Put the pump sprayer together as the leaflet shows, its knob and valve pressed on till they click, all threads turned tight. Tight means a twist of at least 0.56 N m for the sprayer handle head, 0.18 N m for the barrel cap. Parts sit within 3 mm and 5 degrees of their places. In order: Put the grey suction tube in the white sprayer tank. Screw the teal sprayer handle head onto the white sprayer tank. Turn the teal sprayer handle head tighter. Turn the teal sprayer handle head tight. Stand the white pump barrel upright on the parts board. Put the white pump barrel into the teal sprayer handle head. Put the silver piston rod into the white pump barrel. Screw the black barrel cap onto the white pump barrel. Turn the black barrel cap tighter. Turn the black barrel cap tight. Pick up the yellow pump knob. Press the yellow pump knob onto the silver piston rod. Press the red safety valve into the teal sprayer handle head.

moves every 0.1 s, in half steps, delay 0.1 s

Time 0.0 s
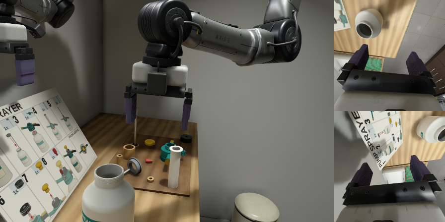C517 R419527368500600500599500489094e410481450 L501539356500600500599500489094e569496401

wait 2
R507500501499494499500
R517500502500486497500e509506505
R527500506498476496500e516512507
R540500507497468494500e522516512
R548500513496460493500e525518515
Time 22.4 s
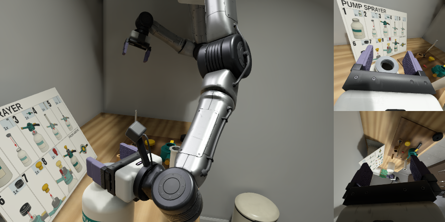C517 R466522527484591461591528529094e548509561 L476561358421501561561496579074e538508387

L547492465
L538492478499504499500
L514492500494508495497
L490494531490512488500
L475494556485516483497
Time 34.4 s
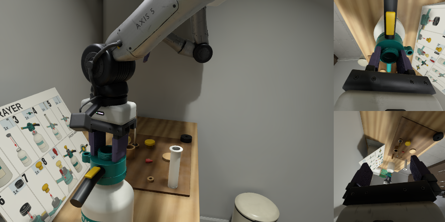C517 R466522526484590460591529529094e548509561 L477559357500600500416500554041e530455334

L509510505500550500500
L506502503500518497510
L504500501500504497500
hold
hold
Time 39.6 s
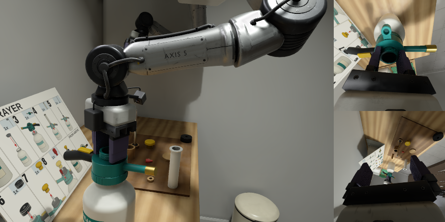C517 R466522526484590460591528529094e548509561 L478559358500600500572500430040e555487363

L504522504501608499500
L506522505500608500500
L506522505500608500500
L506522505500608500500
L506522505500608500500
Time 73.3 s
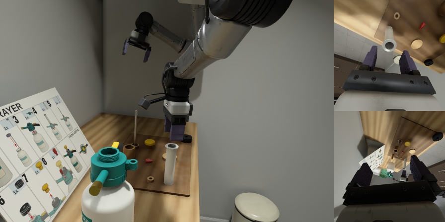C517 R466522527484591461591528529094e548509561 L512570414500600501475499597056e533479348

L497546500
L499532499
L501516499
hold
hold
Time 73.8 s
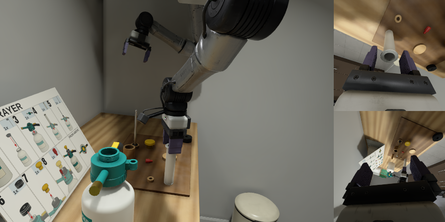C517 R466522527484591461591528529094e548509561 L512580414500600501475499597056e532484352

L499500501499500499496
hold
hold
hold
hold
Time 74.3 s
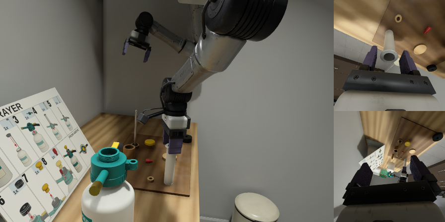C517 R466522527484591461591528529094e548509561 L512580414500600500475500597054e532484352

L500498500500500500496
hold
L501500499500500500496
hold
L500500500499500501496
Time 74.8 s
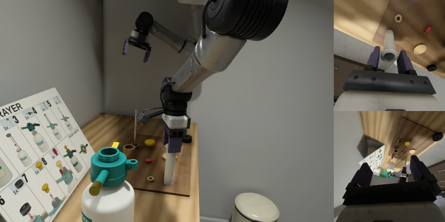C517 R466522527484591461591528529094e548509561 L512579414500600500475500597044e532484352

hold
L500500500500500500496
hold
L500500500500500500496
hold
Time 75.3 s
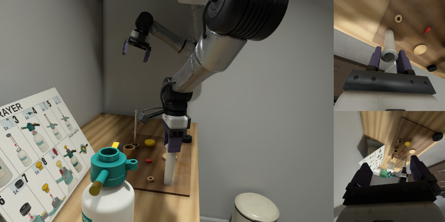C517 R466522527484591461591528529094e548509561 L512579414500600499475500597039e532484352

hold
L500488500
L500470500
L499442499
L493422499
L467420497
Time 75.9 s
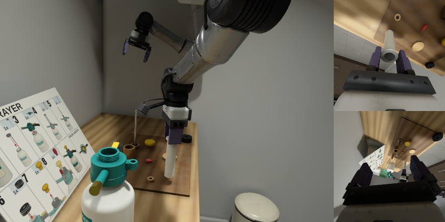C517 R466522527484591461591528529094e548509561 L512568414500600499475500597039e532479347

L436428495
L415434494
L406438492
L408438484
L413436476
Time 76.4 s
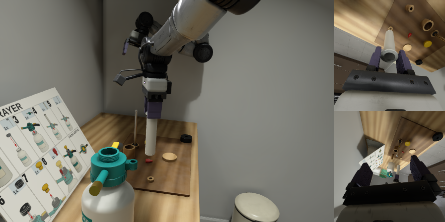C517 R466522527484591461591528529094e548509561 L491550411500600500475500597039e521472342

L435432455
L458428436
L489432418
L511440409
L523448403
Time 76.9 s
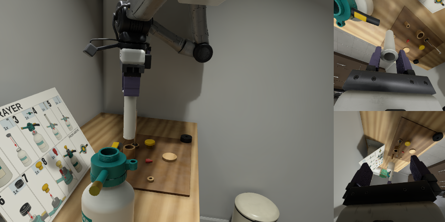C517 R466522527484591461591528529094e548509561 L482532393500600499475500597039e519448331

L520456400
L505464395
L490472394
L474480402
L466488413
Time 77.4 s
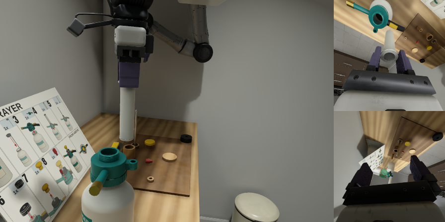C517 R466522527484591460591528529094e548509561 L482523366500600500475500597039e521417328

L470494439
L479498464
L490500485
L497500494
hold
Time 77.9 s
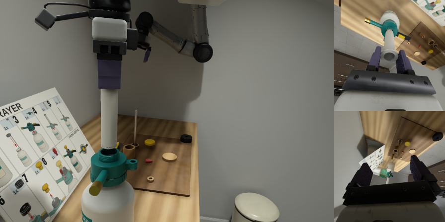C517 R466522527484591461591528529094e548509561 L477522357500600500475500597039e521414328

hold
L500510500
L500520500
L501524501
L501524501
L500534500
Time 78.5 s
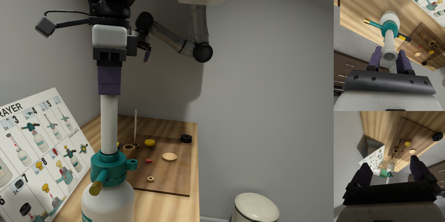C517 R466522527484591461591528529094e548509561 L477526357500600500475500597039e521418328

L500546500
L500560500
L500566500
L500568500
L500568500
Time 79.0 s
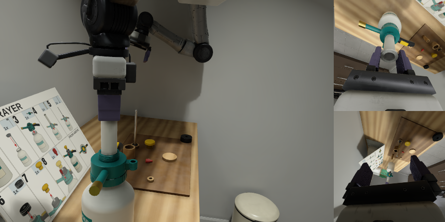C517 R466522527484591461591528529094e548509561 L477541357500600500475500597039e521434328

L500562500
L501554501
L500540500
L500526500
L499512499
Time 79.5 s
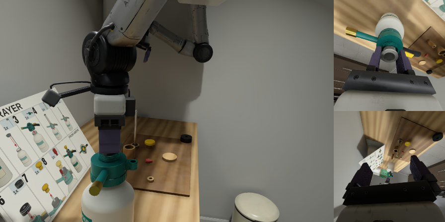C517 R466522527484591461591528529094e548509561 L477555357500600500475500597039e521445331

hold
hold
hold
L500500500500500500517
hold
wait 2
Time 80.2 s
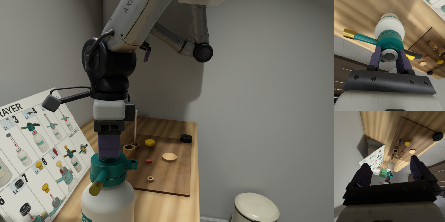C517 R466522527484591461591528529094e548509561 L477556357500600500475500597041e521446331

hold
hold
hold
hold
L500486500500500500496
L499474507
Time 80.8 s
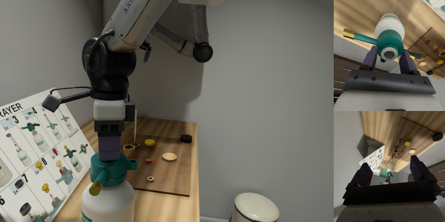C517 R466522527484591461591528529094e548509561 L477556357500600500475500597056e521445331

L497474530500494500500
L495484561500490500496
L491494591500488500500
L489500608500484500496
L491502615500482500500
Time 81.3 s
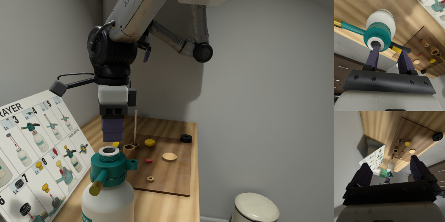C517 R466522527484591461591528529094e548509561 L476551372500600499467501595044e520451332

L492502616500484500496
L494502615500484500500
L495502613501482499496
L498502613501482499500
L499502615500484500496
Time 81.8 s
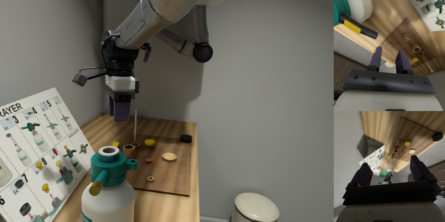C517 R466522527484591461591528529094e548509561 L474552403500600500452500588036e517474344

L502502615500484500500
L504502616500484500496
L502500615500484500500e490584587
L502502615500482500500
L505502614500482500500
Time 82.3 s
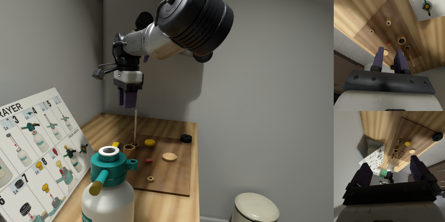C517 R466522527484591461591528529094e548509561 L474552433500600500439500580028e514496365

L505502614500484500500
L505502614500484500500
L505504612500484500497
L503516602501484501500
L504530583501488501497
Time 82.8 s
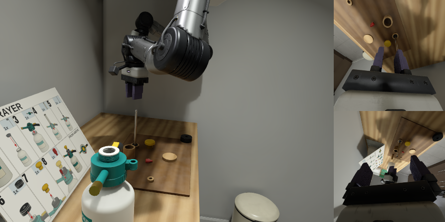C517 R466522527484591461591528529094e548509561 L476553461501600499429501570028e511508387

L504534551500492500500
L502530521e509508525
L500518503
hold
hold
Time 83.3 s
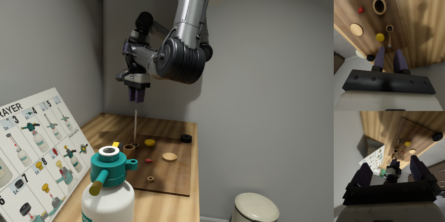C517 R466522527484591461591528529094e548509561 L476560473500600500424500565025e512512400

L501510501
L501522501
L502538504501500501500
L500550503
L501554501
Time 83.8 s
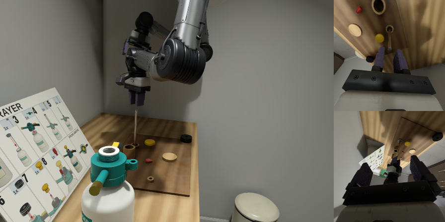C517 R466522527484591461591528529094e548509561 L477566474500600500424500565025e512513401

L500548500
L500536500
L500526500
hold
L500504500
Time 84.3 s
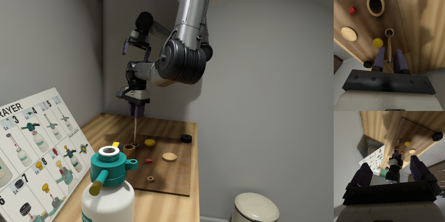C517 R466522527484591461591528529094e548509561 L477577474500600500424500565025e513513402

hold
L500500500500502500475
hold
hold
hold
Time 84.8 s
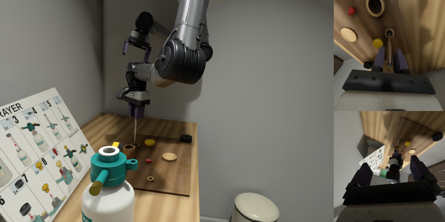C517 R466522527484591461591528529094e548509561 L477577474500600500425500566025e512513402

hold
hold
hold
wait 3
L499486501
L497470497
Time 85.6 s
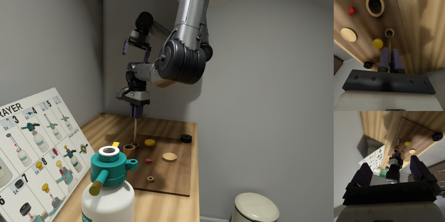C517 R466522527484591461591528529094e548509561 L477576474500600500425500566009e512513402

L491452478500504500500
L483440454500512500500
L475440427500520500500
L470444412500524500500
L467446403500524500500
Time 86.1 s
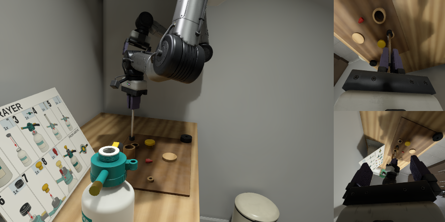C517 R466522527484591461591528529094e548509561 L473564465499600501430499572009e510510392

L467446403500526500500e482452411
L470446403500526500500e486448413
L474446402500526500500e489440413
L481446400500526500500
L490446400499528499500
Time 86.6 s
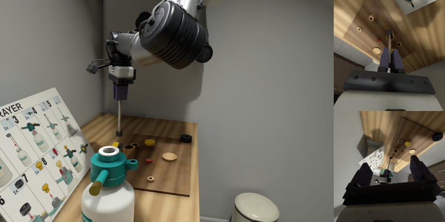C517 R466522527484591461591528529094e548509561 L465549439499600501449499586009e505496367

L500448398499528499500
L508448398500526500500
L517450400500526500500
L522450400500526500500
L528454400500526500500
